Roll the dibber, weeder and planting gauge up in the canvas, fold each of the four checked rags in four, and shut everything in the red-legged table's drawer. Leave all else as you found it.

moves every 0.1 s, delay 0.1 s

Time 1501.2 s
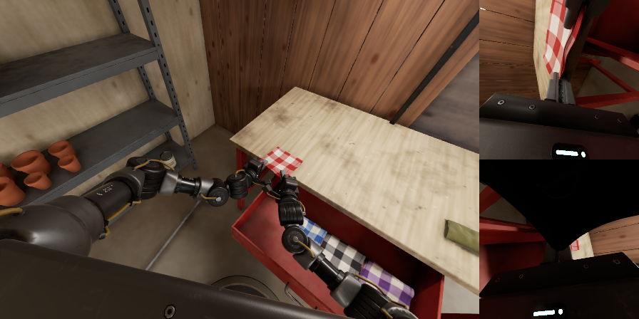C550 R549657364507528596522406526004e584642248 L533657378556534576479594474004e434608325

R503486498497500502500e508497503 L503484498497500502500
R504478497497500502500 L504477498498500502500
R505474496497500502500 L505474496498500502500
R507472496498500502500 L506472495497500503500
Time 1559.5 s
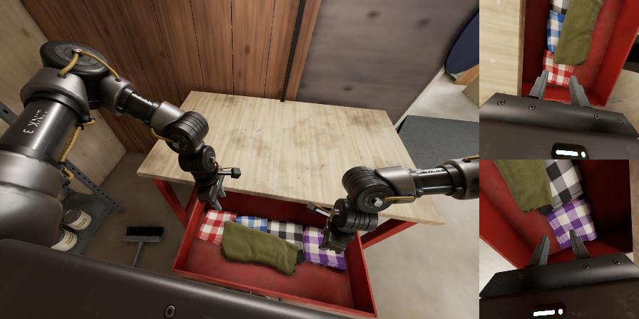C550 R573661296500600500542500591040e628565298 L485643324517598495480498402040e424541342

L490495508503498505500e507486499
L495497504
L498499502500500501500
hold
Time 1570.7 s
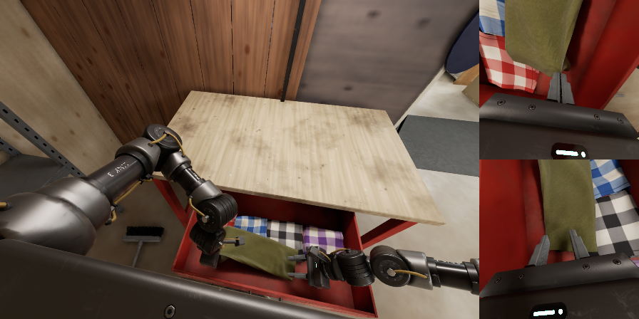C550 R548686281434574512518500598040e644599257 L482678289500600500482500402001e449589336

hold
hold
hold
hold
R500499500501499499500
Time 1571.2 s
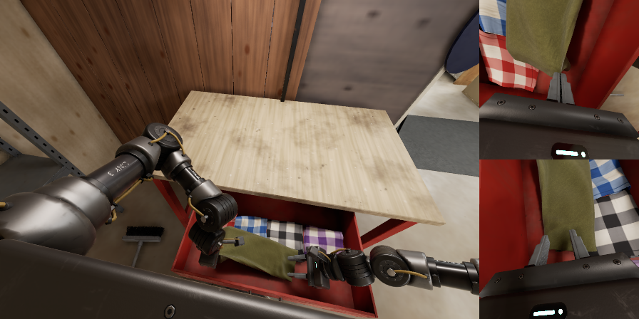C550 R548686281434574512518500598040e644599257 L482677289500600500482500402001e449588336

R499499500502497497500
R499499500503495495500
R499498500504493493500e496496513
R499498499505490491500
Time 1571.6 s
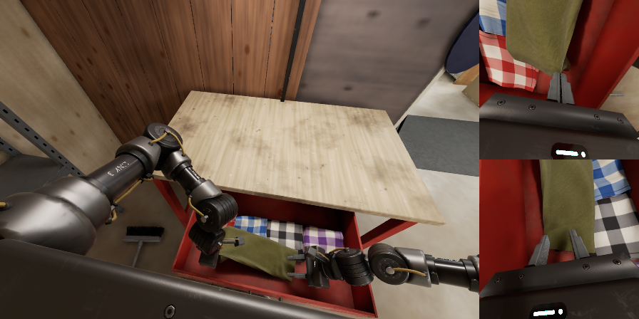C550 R548685281438578511511495599040e643598260 L482677289500600500482500402001e449588336

R499497499506488490500
R499497498506487490500
R499497499506487489500
R498498499506487489500
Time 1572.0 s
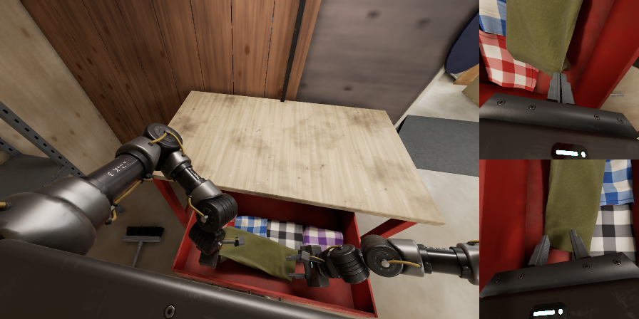C550 R547684280448585508492486599040e640597267 L482678289500600500482500402001e449588336

R498497499505486489500
R498497499504486490500
R498497499504486490500
R499498499503486490500e479493532
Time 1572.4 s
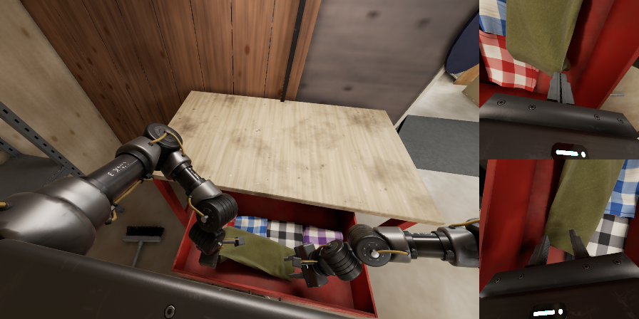C550 R547683280460592505470482594040e634596277 L482678289500600500482500402001e449588336

R499497499503485490500
R499498499503485490500
R498498498502485491500
R498499497502484492500
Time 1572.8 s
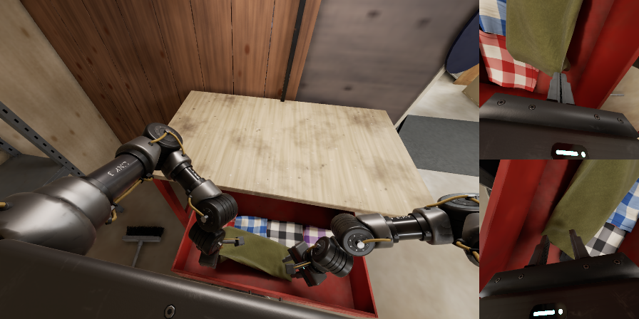C550 R546682279472596502449484584040e624593290 L482677289500600500482500402001e449588336

R498501497502484492500
R498502497502483493500
R497502497502483494500
R497503495502483495500
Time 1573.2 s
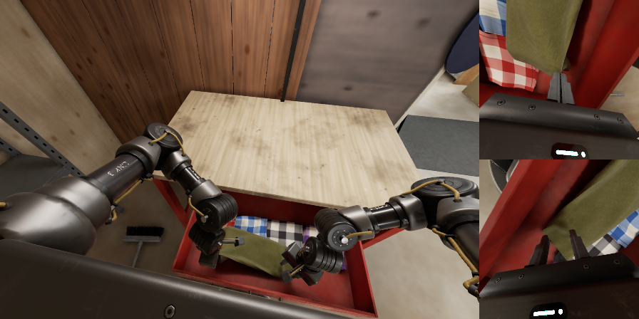C550 R545682278481598499429487569040e614592298 L482677289500600500482500402001e449588336

R497503495501484495500
R497503496501483495500
R497503496501483495500
R498503496500483495500e475497513
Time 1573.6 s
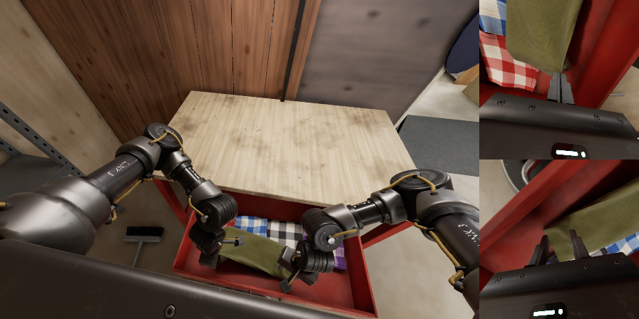C550 R544684276489599497414491550040e605592302 L482677289500600500482500402001e449588336

R497503496500483495500
R497503496500483496500
R497504496500484496500
R498505496499487496500 L500501499
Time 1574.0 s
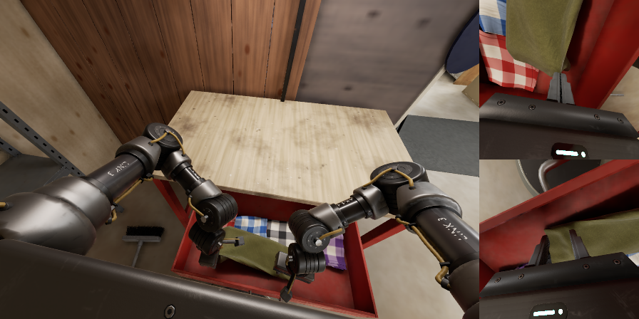C550 R543685275496600496404497528040e596592306 L482677289500600500482500402001e449588336

R499507497499490497500
R499508498 L500502500
R499510499500497500500 L501502500
R500510499 L501503500
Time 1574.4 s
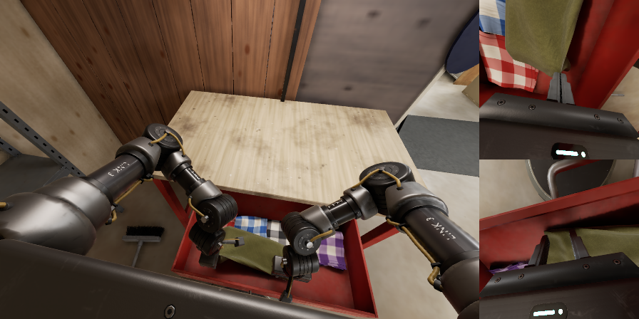C550 R542689274499600494402500518040e592594306 L483678289500600500482500402001e449589335

R501510500e504511492 L501503499
R500509499e505513490 L501503499
R500509500501500500500e504513491 L501502499e502499500
R500508500e502509493 L501502500e502498500
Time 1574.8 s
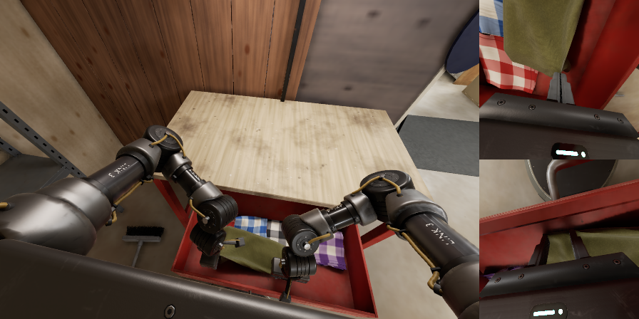C550 R543693273499600495402500517040e594599303 L483679288500600500482500402001e449590335

R500507500501500500500e501507495 L501502500
R500506500 L501502500
R500505500 L500502500
R500505500501500500500
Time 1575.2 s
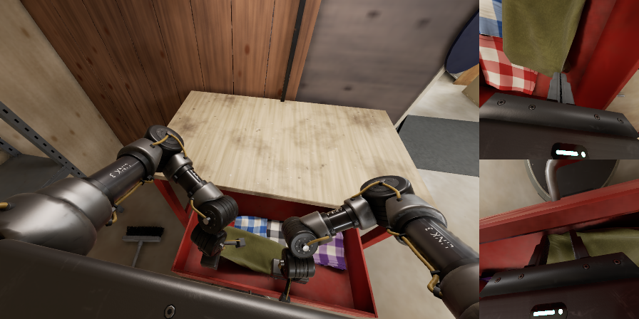C550 R543694274500600496402500517040e594600302 L483680289500600500482500402001e450590335

R499505500
L501500500
R500501500
L500500500
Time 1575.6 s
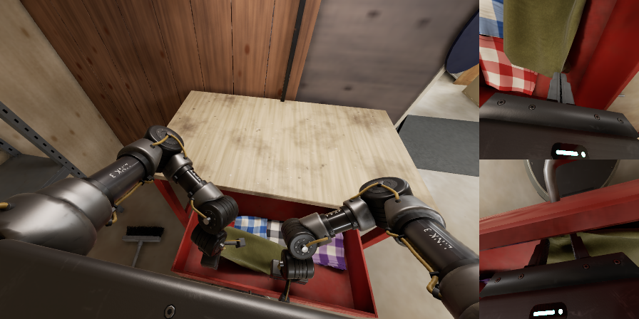C550 R543696273500600496402500517040e594601301 L483680289500600500482500402001e450590335

hold
hold
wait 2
R500501500500500500495
R499501500
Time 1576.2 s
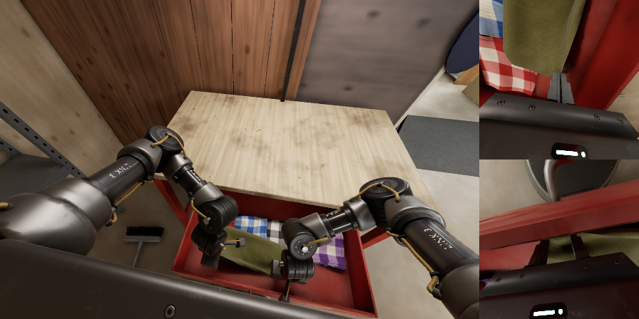C550 R543696274500600497402500517040e594601302 L483680289500600500482500402001e450590335

R498501500500500500490
R497501501
R496501501500501501496
hold
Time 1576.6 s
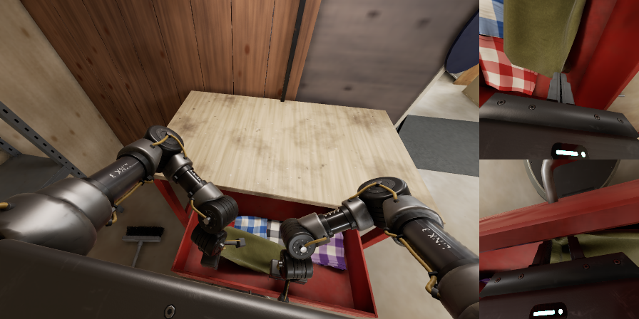C550 R542696274500600497402500518026e593601302 L483680289500600500482500402001e450590335

R497501500500500500495
R497501500
R496501500499500500495
R496501501
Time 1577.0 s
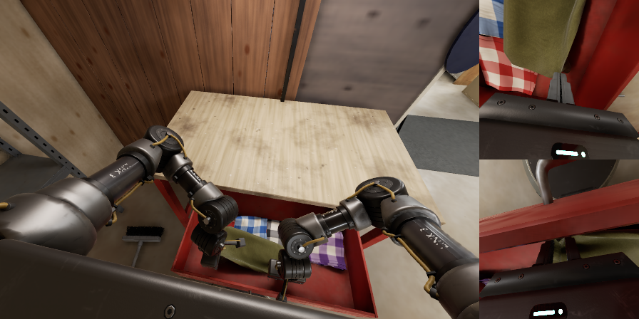C550 R541696274500600496402501518017e592602302 L483680289500600500482500402001e450590335

R496501501500500501495
hold
R497501500500500500494
R496501500500500500494
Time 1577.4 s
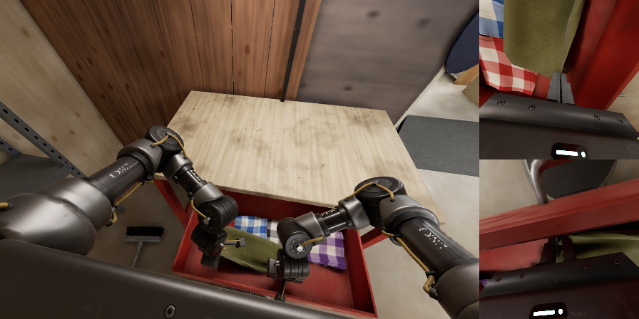C550 R539696274500600497402500518004e591602302 L483680289500600500482500402001e449590335

R496501500
R497501500
R498501500
R498501500
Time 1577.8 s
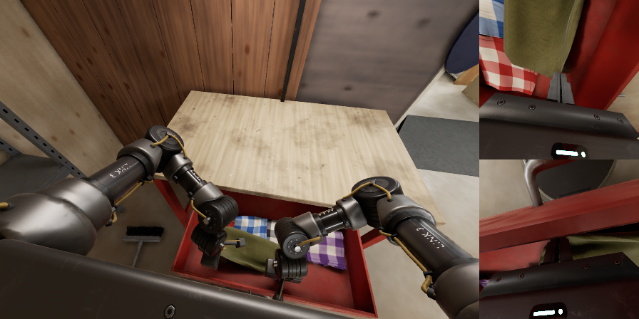C550 R538696274500600497402500518004e589602302 L483680289500600500482500402001e450590335

hold
hold
hold
R500500500 L500499500
R501497501 L500498501
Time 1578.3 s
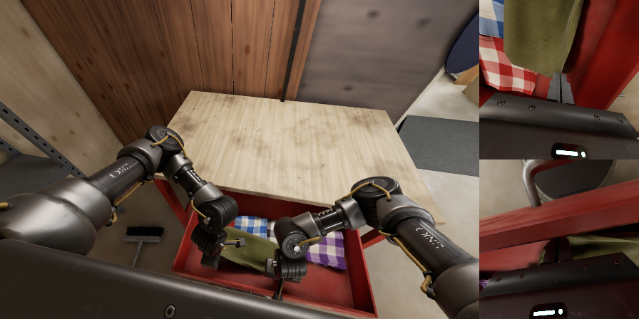C550 R538695274500600497402500518004e589602302 L483680289500600500482500402001e450590335

R501493501501500500500 L501496503501500500500
R501490502501500500495 L501494504
R501487502501500500500 L501493504502500500500
R502485503502500500500 L501492505502500499500
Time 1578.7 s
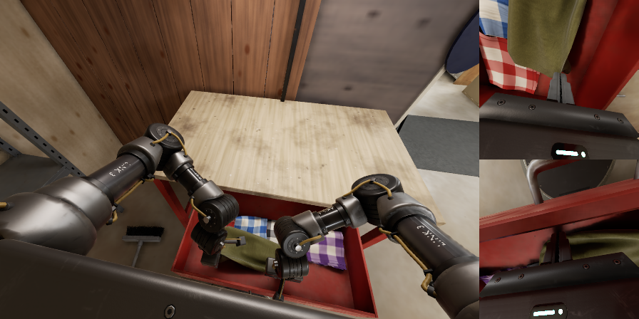C550 R538692275500600498402500518002e589600304 L484678290500600502482502402001e451588336

R501484503 L501491506502500499500
R501484504502500499500 L501490507
R502484504502500499500 L501491507501500500500e505486504
R503484505502500499500 L502490508502500500500e508483505
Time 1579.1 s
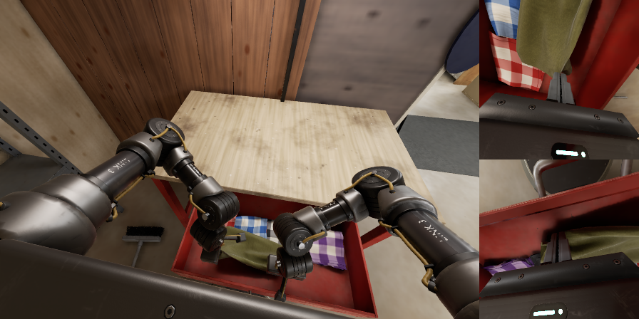C550 R539685276500600501402500518002e588595307 L484674293501600504482504402001e452584337

R503484506502500500500 L502490508e508482505
R502485506502500500500 L502490508501500500500e507481505
R502485506502500499500e490480512 L501490508501500500500
R502486507502500499500e487474514 L502490509502500500500
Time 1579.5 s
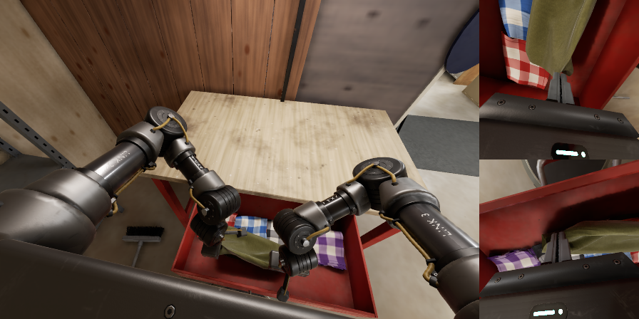C550 R540679279501600504402500518002e586589310 L485670296501600506482506402001e454576339

R502486508503500499500e491478512 L502491510502500499500
R503487509e497484506 L502491511502500499500
R504488510503500499500e498486506 L502491512502500500500
R504489512503500499500 L503492513503500500500
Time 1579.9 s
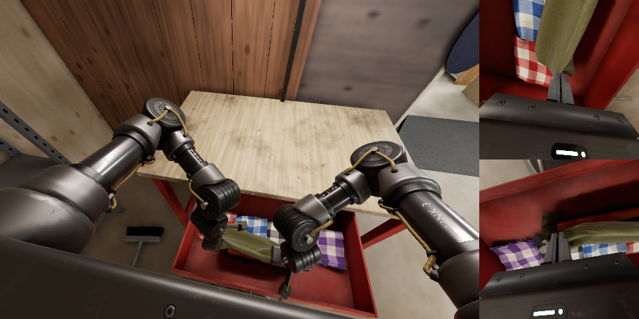C550 R541673283502600507402500518002e584581314 L486667301502600509482509402001e454572340

R503489512503500500500 L503493513503500500500
R503489512503500500500 L502492513503500499500
R503490512504500499500e496483507 L503493513503500499500
R503491513504500499500e491477508 L503494513503500499500
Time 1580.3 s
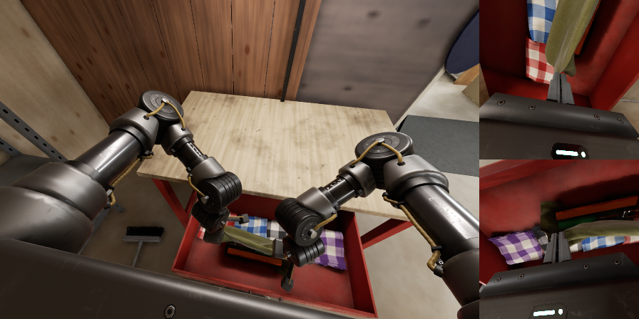C550 R543669288502599512402500518002e583575315 L487664306502599513482513402001e453568341

R503493514503500499500e496480506 L503495514503500500500
R503494515503500499500e503487504 L503495515503500500500
R504495516503500499500e506491502 L503496515503500500500
R504496515503500500500e506491501 L503497514503500499500
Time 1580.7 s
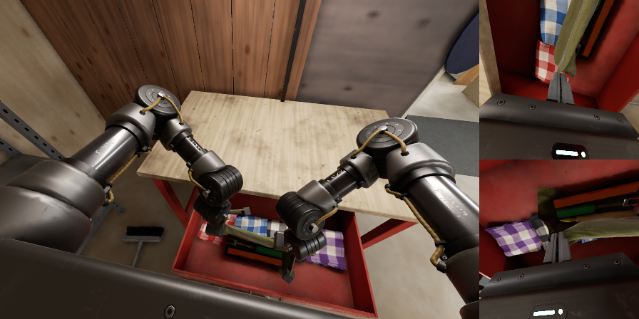C550 R544667294503599516402501518002e583569317 L488662312503599517483517403001e452565342

R503496513503500500500e506494500 L503498513503500499500
R503497512e505495499 L502498511
R502498509502500500500e504496500 L501498508502500500500
R501499506e501498499 L501499505
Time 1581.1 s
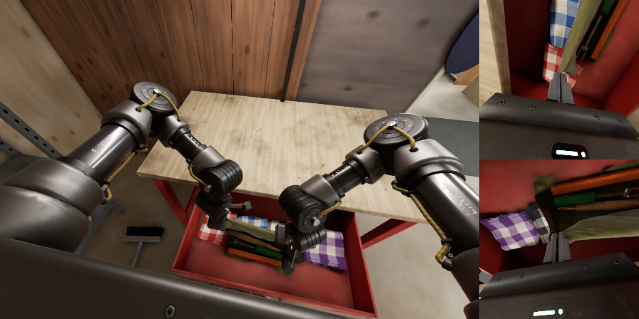C550 R545665299504598520402500518002e585567317 L489661317503598520483520404001e451564342

R501499502501500500500
L500500501
hold
hold
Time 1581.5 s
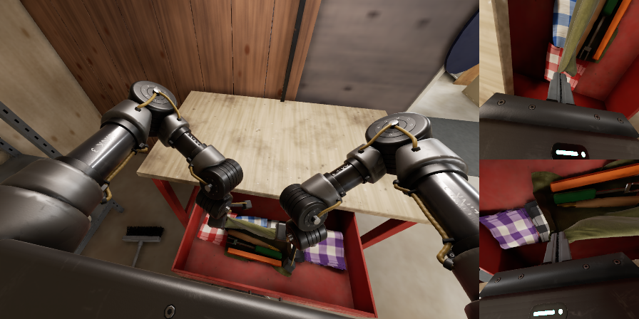C550 R545665299503598520402500518002e586567317 L489661317503598521483521404001e451564342

hold
L500499498
R499499498499500500500 L500498497499500499500
R499498496497500501500 L499497495497500499500
R499498495496500502500 L498496493496500499500
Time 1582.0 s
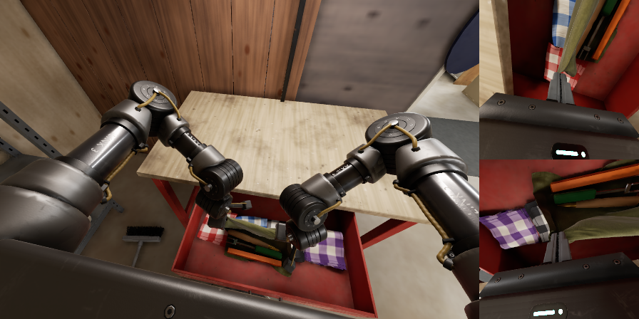C550 R545665299503598519402500518002e586566317 L489660317504598520483520404001e449563342

R499498495496500503500 L498495491495501499500
R500498494496500504500 L498494489494501499500
R500498493495499504500 L498493489494500499500
R499497492494500503500 L497493489494500499500
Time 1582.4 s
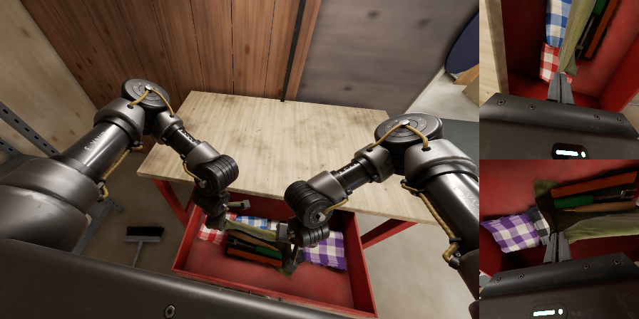C550 R545664297499599514402497518002e593566316 L488658313505599512482513402001e446562343

R499497492495500503500 L497493489494500499500
R499497492495500503500 L497494489494500499500
R499497492495499504500 L498493489494501499500
R499497493495500504500 L498493489494501499500
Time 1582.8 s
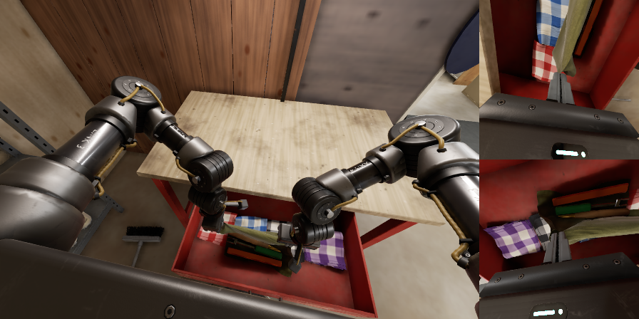C550 R545663293495600506402494518002e598566314 L487656308507600504483505402001e441561343

R499496493495500503500 L498492489494500499500
R499496492495500503500 L498492489494500498500
R499495493495500503500 L498492490495500498500
R499495493495500503500 L497493490495500499500
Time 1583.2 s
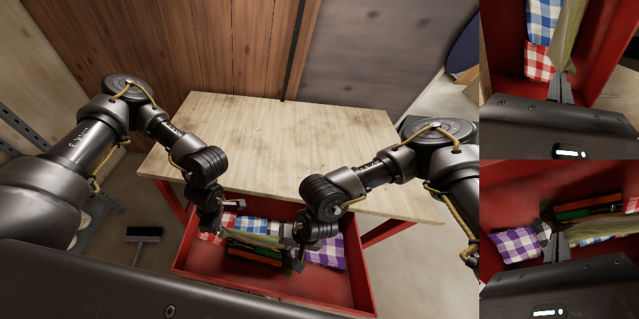C550 R544662290490599499402490518002e603566312 L486652304509599496482497402001e437559343

R499495493495499503500 L498492490494500499500
R499496493495500503500 L498492490494501499500
R499496493496500503500 L498493491495501499500
R499496494497500502500 L498494492496500499500
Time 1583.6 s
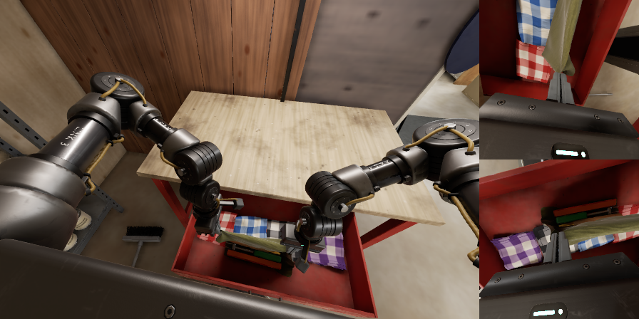C550 R544660288486599492403487519002e607565311 L485649300510599488481490402001e433558343

R500497496497500501500 L499496494497500500500
R500498498498500501500 L499497496498500500500
R500499499
hold
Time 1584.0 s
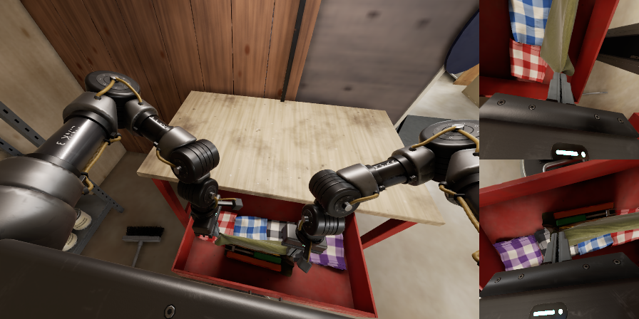C550 R544659286484598489403486519002e608565310 L485648298511598484481487403001e432558343

hold
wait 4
L500499499499500500500
R500499499 L500498498
R500498498 L499497497499500500500
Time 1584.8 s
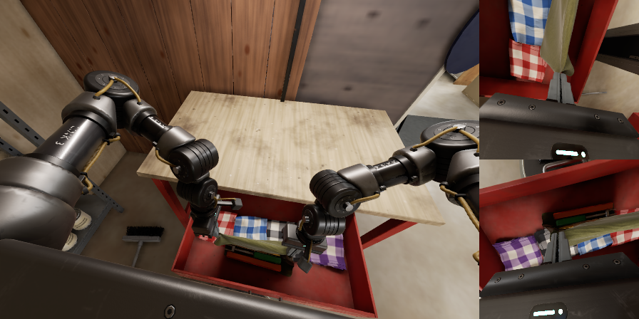C550 R544659286484598489403486519002e608565310 L485647297511598484481486403001e432558343

R500497498499500501500 L499495496498500500500
R499497498 L499493495497500500500
R499496498499500501500 L499492494497500499500
R499496498 L498492493497500499500
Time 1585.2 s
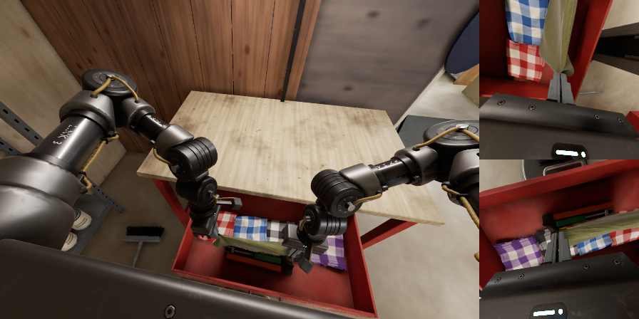C550 R543658285483598488403485519002e609564310 L484645296511598481481483403001e430556343

R500496498499500501500 L498492493497500499500
R500496497499500502500 L498492493497500500500
R500496497 L499492493497501500500
R499496498 L499493494497501500500
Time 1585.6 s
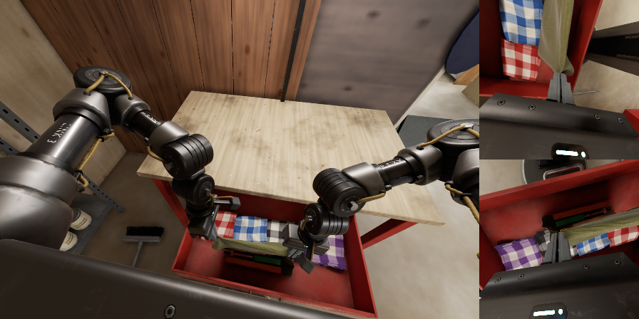C550 R543656284481597487403484519002e611564309 L484642293512597477481479404001e429555343

R499497498 L499494495497500500500
R499498499499500501500 L498496497e498495500
R500499499 L499497498499500500500e500496500
Le500498500
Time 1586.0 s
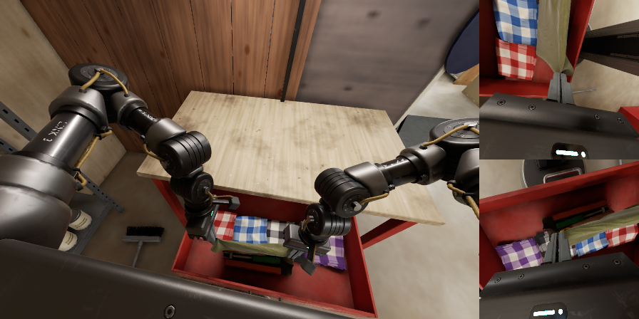C550 R543655284480597486403483519002e612563309 L484640291512596474481477405001e428553343

hold
hold
hold
hold
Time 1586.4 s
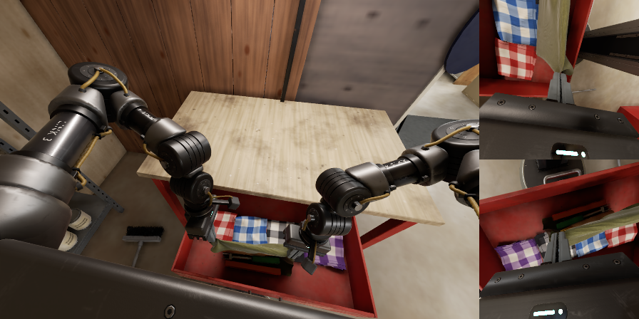C550 R543655284480597486403483519002e611564309 L483640291512596474481476405001e428553343

hold
hold
R500498500 L500499500
R500497501 L500498501
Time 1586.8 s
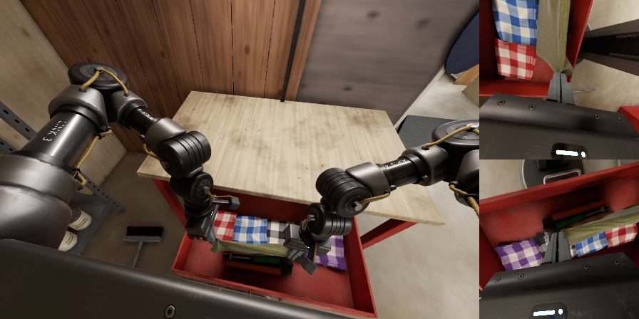C550 R543655284480597486403483519002e611563309 L483640291512596474481476405001e428553343

R500494502 L500497503
R501492502 L501496504501500499500
R501490503 L502496505502500499500
R502489504 L502495505
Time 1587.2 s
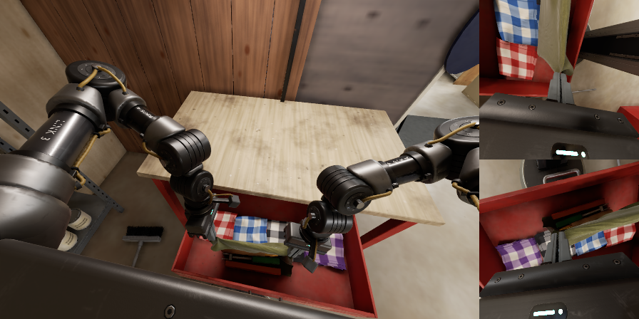C550 R543652284480597486403483519002e612560309 L484639292513596474481477405001e428552343

R502488504 L502494506502500500500
R501487503 L502494506
R501487504 L502494506502500500500
R501487504 L502494506
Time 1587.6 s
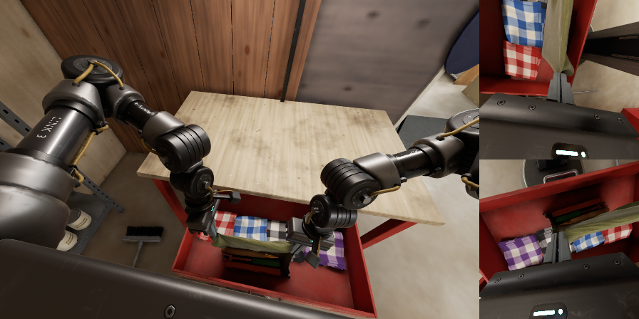C550 R544647286480597486403483519002e613555309 L485637295513596477481479404001e428549343

R501488504 L502494506502500500500
R502488504501500499500e498484501 L502494505e501496499
R502487504 L501493504502500500500e501490500
R502487503501500499500 L501492505e501488499
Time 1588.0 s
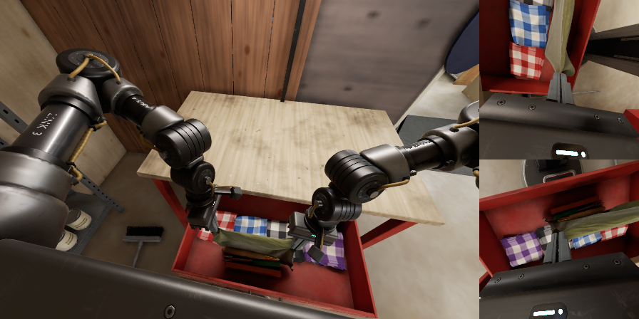C550 R544642288480597487403483519002e613549309 L485634297513597479481482404001e428545343

R501487503 L502491505502500500500e502486500
R501488503501500499500 L502493504
R502487504 L502492505502500500500
R502488503 L501493505
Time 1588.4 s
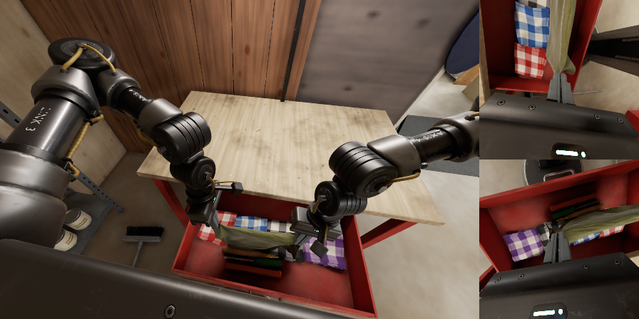C550 R545637289482598488403484519002e612544309 L486631299513597481481484403001e429541342

R502487504501500500500 L501492504501500500500
R501487504501500499500 L502492504501500501500
R501488504501500499500 L502492505502500501500
R501488504501500499500 L501492505
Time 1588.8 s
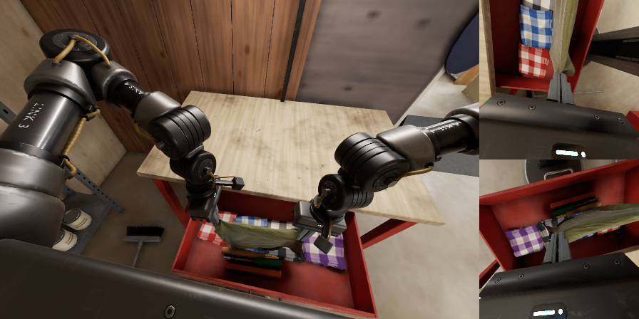C550 R546632291483598489403485519002e613538308 L487628301512598483481486403001e430537342

R502488504502500500500 L501491505502500500500
R502488504 L501491504
R502488504501500499500 L502491504501500500500
R502487505501500499500 L502491504501499500500
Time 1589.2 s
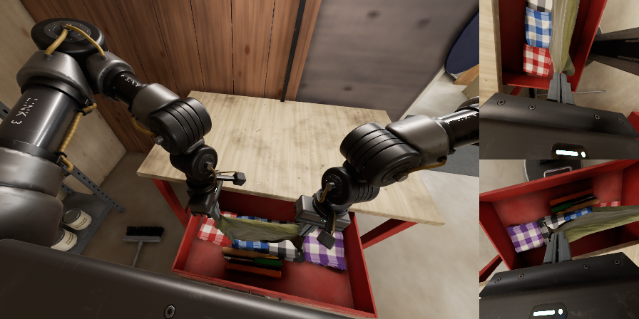C550 R547627293483598491403485519002e614533307 L487624303512598486481488403001e429534341

R502488505501500499500 L501491505502499500500
R502488504501500499500 L501491504502500500500
R502489504502500499500 L501492504
R501491503 L501493503501500501500
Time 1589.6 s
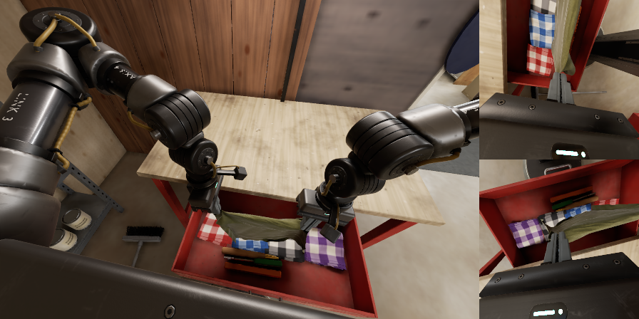C550 R547622294485599492403486518002e614528305 L488620305512599488482491402001e429530341

R500494502 L501495502
R500496502 L501497502501500500500
hold
hold
